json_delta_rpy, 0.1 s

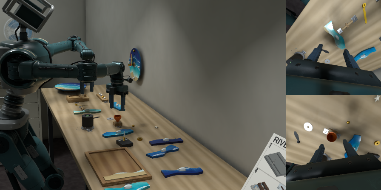R 491 -31 103, 0 0 -100, 77 -64 0, 60. L 325 191 135, -1 -1 -100, 61 79 -1, 68. Base. Camera 443 -1934 667, 9 96 -25, 100 -9 2

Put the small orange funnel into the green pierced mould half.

{"right": {"position": {"x": 1.1, "y": 0.8, "z": -6.3}}}
